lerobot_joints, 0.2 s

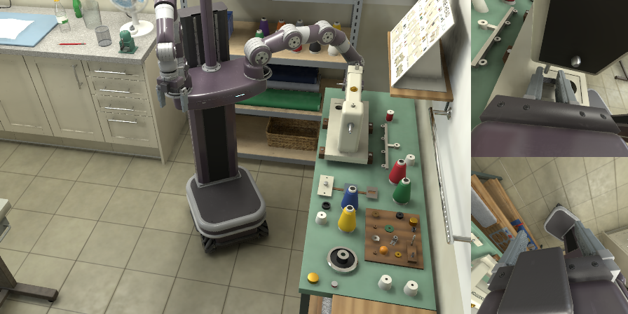R joints 14 -11 -1 135 0 50 30, 297 -246 332, 13 -3 -99, -70 -71 -7, 94. L joints 89 74 7 62 -131 -84 -144, 237 590 83, 74 -47 -48, -50 -86 8, 27. Torso joints 728. Base. Camera 1824 -434 1418, -71 20 -67, 31 95 -4
{"right_j1.pos": 14.2, "right_j2.pos": -11.5, "right_j3.pos": -1.3, "right_j4.pos": 135.3, "right_j5.pos": 0.2, "right_j6.pos": 49.6, "right_j7.pos": 30.3, "right_grip.pos": 100, "left_j1.pos": 88.7, "left_j2.pos": 73.8, "left_j3.pos": 7.2, "left_j4.pos": 62.1, "left_j5.pos": -130.8, "left_j6.pos": -83.9, "left_j7.pos": -143.6, "left_grip.pos": 28, "t1.pos": 728.0, "forward.pos": 0.0, "left.pos": 0.0, "turn_left.pos": 0.0}

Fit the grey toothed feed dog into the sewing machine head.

{"right_j1.pos": 14.3, "right_j2.pos": -11.4, "right_j3.pos": -1.3, "right_j4.pos": 135.3, "right_j5.pos": 0.2, "right_j6.pos": 49.5, "right_j7.pos": 30.1, "right_grip.pos": 100, "left_j1.pos": 88.7, "left_j2.pos": 73.9, "left_j3.pos": 7.2, "left_j4.pos": 62.0, "left_j5.pos": -130.8, "left_j6.pos": -83.8, "left_j7.pos": -143.6, "left_grip.pos": 0, "t1.pos": 728.2, "forward.pos": 0.0, "left.pos": -0.1, "turn_left.pos": 0.0}
